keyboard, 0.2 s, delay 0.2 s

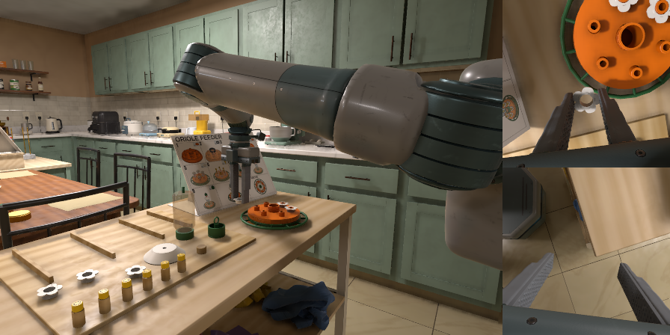R 424 147 1097, -21 97 -11, -46 0 89, 97. L -36 259 941, 0 100 0, 72 0 -70, 36. Base. Camera 1154, 0 17 99, 100 0 0

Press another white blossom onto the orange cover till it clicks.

L> d22 f3 w13 e5 x10
